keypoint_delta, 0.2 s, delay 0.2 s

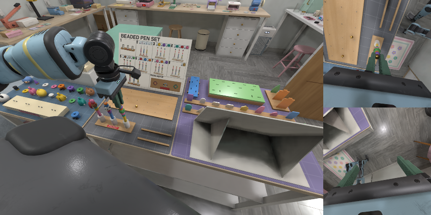R 541 162 -74, 0 100 0, 87 0 -50, 110. L -164 355 341, -1 100 0, -23 -1 -97, 12. Base. Head 30 48. Camera 514, 0 74 67, 100 0 0

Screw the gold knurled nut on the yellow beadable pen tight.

R500500500 L500501500483500520518500480 B500500500 E499500
